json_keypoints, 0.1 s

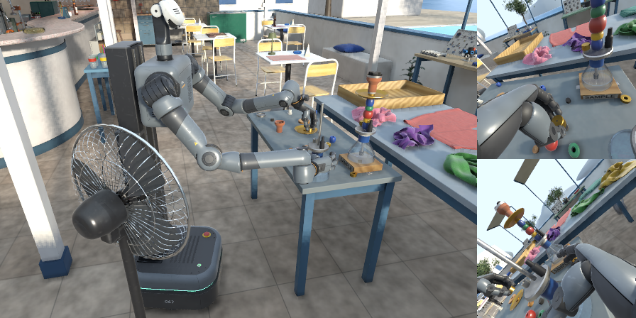R 691 -52 852, -10 99 -13, 99 9 -11, 96, tips 17 -20 118, 30 113 119, 6 114 121, -19 114 117. L 681 198 878, 12 -25 -96, -69 -71 10, 18, tips 16 -30 123, 25 -65 125, 6 -65 125, -14 -42 57. Base. Camera 456 -1365 1492, -7 89 -45, 100 8 -1
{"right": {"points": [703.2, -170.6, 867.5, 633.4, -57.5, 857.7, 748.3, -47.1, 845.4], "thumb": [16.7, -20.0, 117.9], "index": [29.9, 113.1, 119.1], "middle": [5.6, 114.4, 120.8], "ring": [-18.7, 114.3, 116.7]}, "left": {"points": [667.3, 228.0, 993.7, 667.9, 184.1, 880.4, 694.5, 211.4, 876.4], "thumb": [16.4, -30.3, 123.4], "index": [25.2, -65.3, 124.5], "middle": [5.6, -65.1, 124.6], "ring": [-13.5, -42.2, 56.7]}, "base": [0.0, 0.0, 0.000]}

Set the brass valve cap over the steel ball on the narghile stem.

{"right": {"points": [711.9, -157.6, 860.8, 646.0, -41.8, 856.1, 761.1, -35.0, 843.0], "thumb": [16.8, -20.3, 118.1], "index": [30.0, 113.8, 119.4], "middle": [5.6, 114.4, 120.9], "ring": [-18.7, 114.9, 116.6]}, "left": {"points": [661.7, 175.3, 1018.2, 670.5, 139.8, 903.3, 686.6, 156.9, 901.7], "thumb": [19.4, -55.2, 114.4], "index": [24.2, -52.3, 120.4], "middle": [5.6, -52.4, 119.4], "ring": [-13.4, -42.3, 56.6]}}
